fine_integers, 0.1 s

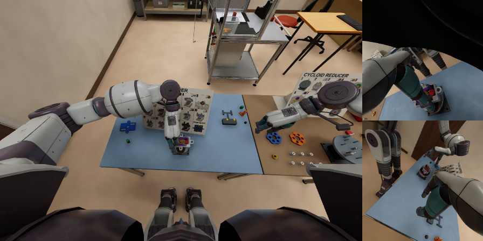R 344 -400 219, -1 0 -100, 0 100 0, 21, tips 22 29 154, 22 86 155, 9 54 93. L 321 37 165, -11 -8 -99, 99 9 -12, 81, tips 22 13 152, 22 -124 154, 9 -54 93. Base. Head 0 60. Camera 99 -1 748, 50 0 -87, 0 -100 0
34361,-40011,21945,56,-31277,-10,2098,2158,2893,15351,2243,8646,15477,882,5417,9294,32059,3706,16500,-20934,-22986,2070,8114,2163,1254,15227,2170,-12395,15397,893,-5405,9303,0,0,0,-6,10511

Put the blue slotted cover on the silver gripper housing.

34357,-39976,21973,54,-31279,-3,2107,2181,2902,15352,2268,8701,15545,829,5414,9286,33682,7201,17133,-20376,-23605,1837,6686,2163,276,15283,2170,-11067,15431,892,-5406,9314,8,-10,1,-11,10508
